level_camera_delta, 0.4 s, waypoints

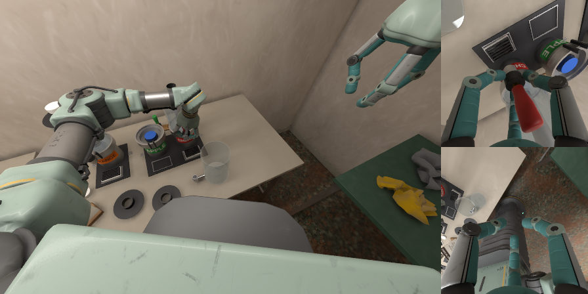R 286 174 256, 0 100 0, 50 0 -87, 32, tips 0 -24 147, 21 12 146, -21 12 146. L -161 521 462, -28 95 16, -85 -16 -51, 34, tips 0 25 147, 22 -13 146, -21 -12 147. Base. Camera 1526, 0 81 59, 100 0 0

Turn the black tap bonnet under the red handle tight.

R500500500500500500499i500500500m501501499 L499501499500589500482t500489496i486508494m511506494 B500500501
